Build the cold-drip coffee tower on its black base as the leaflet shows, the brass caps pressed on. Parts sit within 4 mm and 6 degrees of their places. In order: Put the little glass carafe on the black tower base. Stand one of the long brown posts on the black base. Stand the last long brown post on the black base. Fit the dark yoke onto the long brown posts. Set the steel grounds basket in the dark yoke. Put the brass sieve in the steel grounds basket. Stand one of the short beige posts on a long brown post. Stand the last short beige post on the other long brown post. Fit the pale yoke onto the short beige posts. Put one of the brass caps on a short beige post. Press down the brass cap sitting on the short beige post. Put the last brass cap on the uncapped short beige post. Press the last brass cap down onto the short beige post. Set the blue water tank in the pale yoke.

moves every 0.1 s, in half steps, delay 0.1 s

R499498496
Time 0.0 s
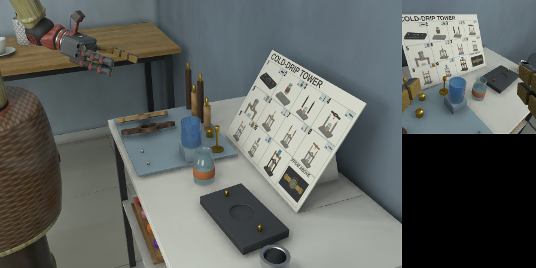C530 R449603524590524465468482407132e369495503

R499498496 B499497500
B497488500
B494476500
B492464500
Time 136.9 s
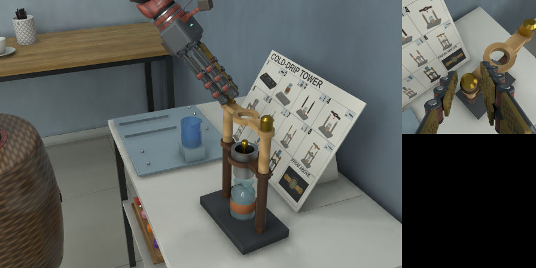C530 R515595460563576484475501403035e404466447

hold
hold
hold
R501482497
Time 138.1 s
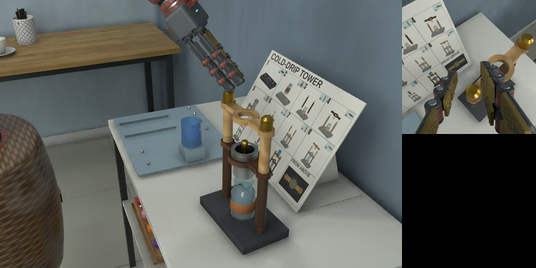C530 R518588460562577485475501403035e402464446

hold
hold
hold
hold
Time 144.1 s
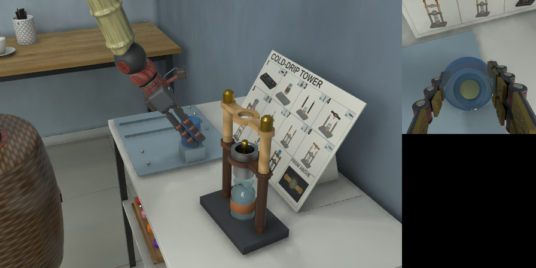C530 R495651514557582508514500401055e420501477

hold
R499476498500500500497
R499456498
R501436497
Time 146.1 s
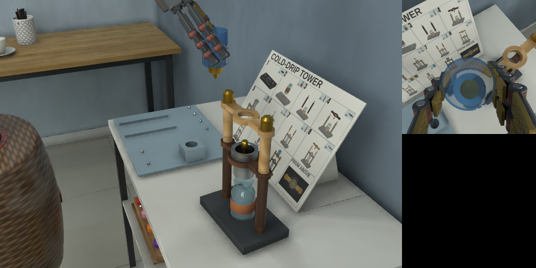C530 R512576470558581490482501402055e393458445

R549478398500522500500
R550506400498522501500
R546524407497520499500
R531538433499514498500
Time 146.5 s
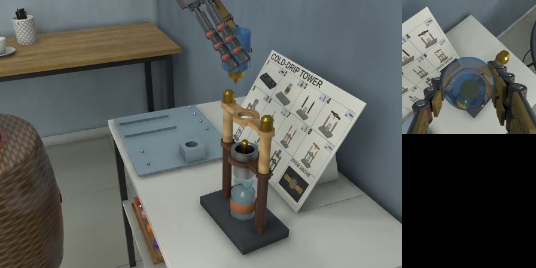C530 R522573450555581482467501405055e397459442

R517534461499508498500
R503520484
hold
hold
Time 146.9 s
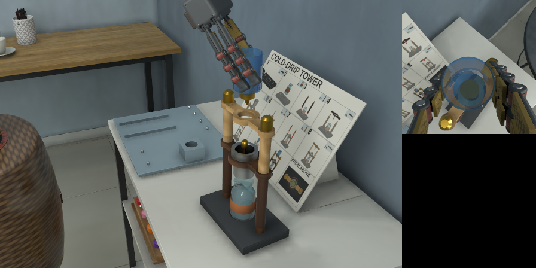C530 R526580443555581479463502407055e405461442

hold
hold
hold
hold
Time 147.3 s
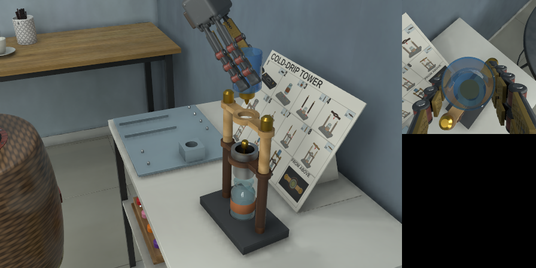C530 R525580443555581479463501407055e405461442

R496496501
hold
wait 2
R497508499500502500500
R497518497499502503500
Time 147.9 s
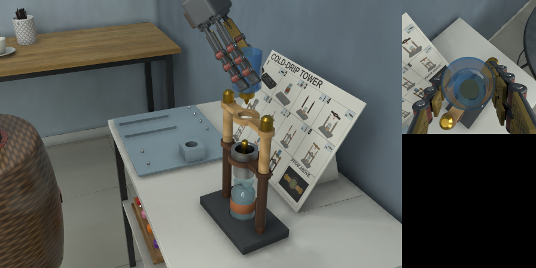C530 R525580443555581479463501407055e405461442

R497524497
R499522498
R497522499
R498520501
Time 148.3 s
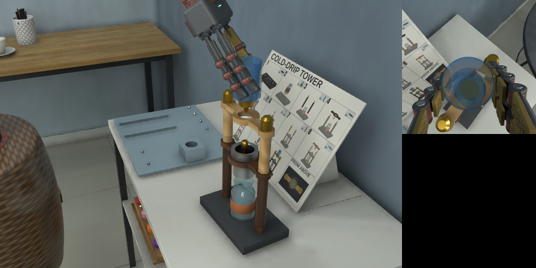C530 R525585443554582478462500408055e408462443

R496526501
R498532501
R497530499
R497520499500500500516
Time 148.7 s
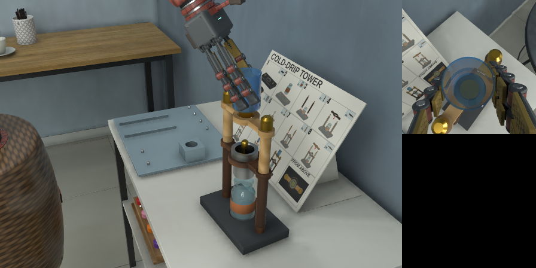C530 R526591443554581478462500408055e412464444

hold
R496500501
hold
hold
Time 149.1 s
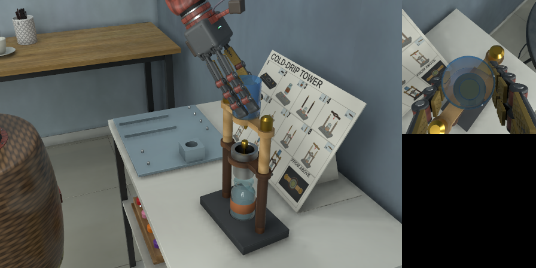C530 R526594443554581478462500408059e414465444

hold
R497496499
hold
hold
R490484503
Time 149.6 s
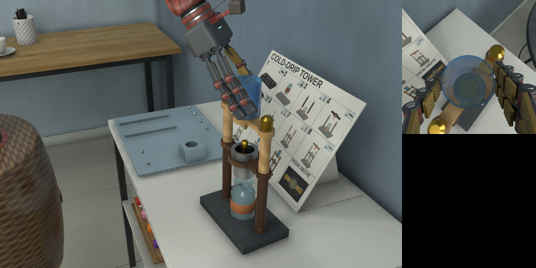C530 R526594443554582478462500408071e414465444

R481472506
R470454510
R460444513
R457432516
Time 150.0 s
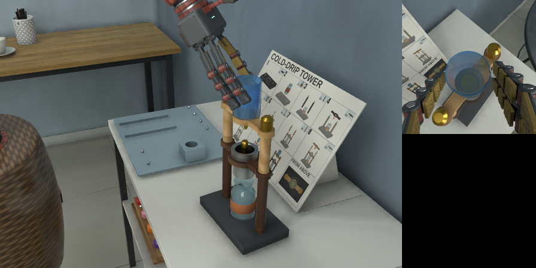C530 R522588444554581478462500408071e408463444

R455432517500500500539
R455430517
R457434516
R464446514
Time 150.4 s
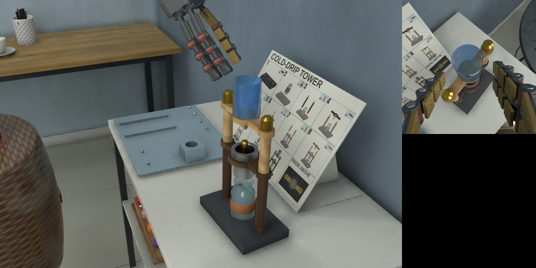C530 R512574448554581478462501408071e393458442

R475462508
R489482504
R496492499
hold
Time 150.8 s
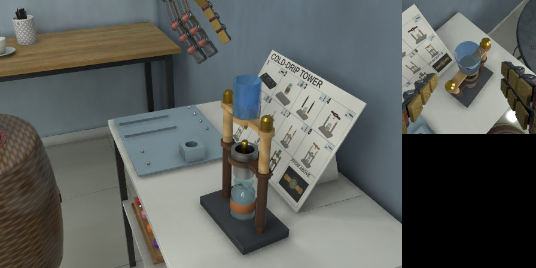C530 R508568450554581478462500408098e385457440

hold
hold
hold
hold
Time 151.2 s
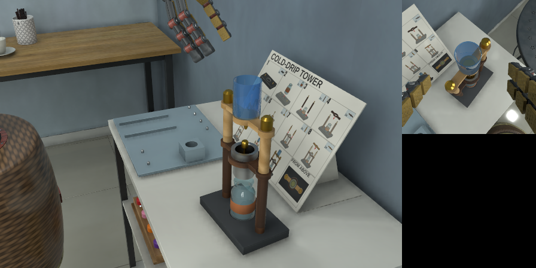C530 R508568450554581478462500408110e385457440

hold
hold
hold
hold
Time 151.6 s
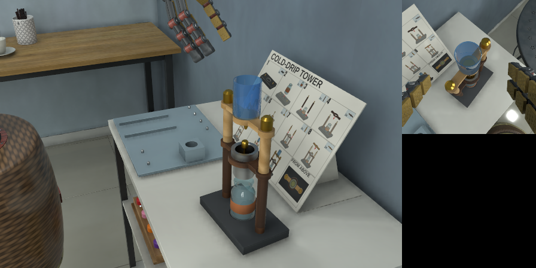C530 R508568450554581478462500408110e385457440

hold
hold
hold
hold
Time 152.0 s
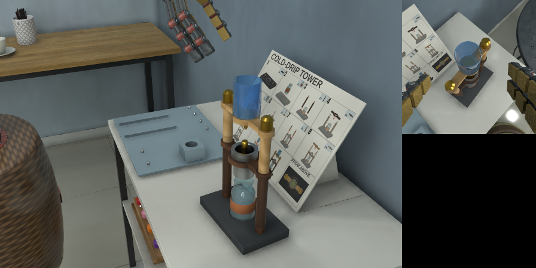C530 R508568450554581478462500408110e385457440

done
